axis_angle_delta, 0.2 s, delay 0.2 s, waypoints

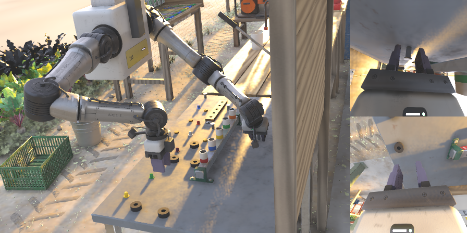R 350 -477 165, 0 0 -100, 5 100 0, 33. L 566 15 28, 3 50 -86, -100 5 0, 36. Camera 855 -1532 837, -35 85 -40, 94 33 -12

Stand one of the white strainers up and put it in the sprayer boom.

right position: 0.1 0.0 -0.1; rotation: 0.07 0.24 0.97 0.1
left position: 0.0 0.0 2.9; rotation: -0.29 0.10 -0.95 7.7; gripper: 3.3
